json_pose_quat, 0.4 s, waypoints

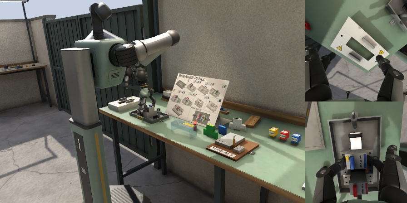R 299 -135 60, -2 -26 -96, -100 6 0, 38, tips 0 -28 144, 23 84 143, 0 28 145, -23 78 145. L 390 181 159, 1 0 -100, -86 -51 -1, 104, tips 0 61 145, 23 -99 133, 0 -60 146, -23 -102 129. Base. Camera -767 -1324 603, 65 70 -29, 72 -69 -6
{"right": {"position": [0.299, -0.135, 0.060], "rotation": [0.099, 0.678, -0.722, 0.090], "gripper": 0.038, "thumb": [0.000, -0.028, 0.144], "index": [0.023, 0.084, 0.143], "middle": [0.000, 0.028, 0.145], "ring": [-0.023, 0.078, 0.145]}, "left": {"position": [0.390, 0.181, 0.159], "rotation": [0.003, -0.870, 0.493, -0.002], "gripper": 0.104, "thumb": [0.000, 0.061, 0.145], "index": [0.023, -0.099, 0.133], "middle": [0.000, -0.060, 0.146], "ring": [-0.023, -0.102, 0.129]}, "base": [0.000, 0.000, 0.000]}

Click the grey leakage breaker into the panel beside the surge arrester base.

{"right": {"position": [0.300, -0.134, 0.043], "rotation": [0.097, 0.676, -0.725, 0.085], "gripper": 0.023, "thumb": [0.000, 0.006, 0.128], "index": [0.023, 0.089, 0.140], "middle": [0.000, -0.022, 0.117], "ring": [-0.023, 0.077, 0.145]}, "left": {"position": [0.391, 0.181, 0.159], "rotation": [0.000, -0.871, 0.492, -0.002], "gripper": 0.105, "thumb": [0.000, 0.062, 0.145], "index": [0.023, -0.102, 0.129], "middle": [0.000, -0.061, 0.146], "ring": [-0.023, -0.102, 0.130]}, "base": [0.000, 0.000, 0.001]}
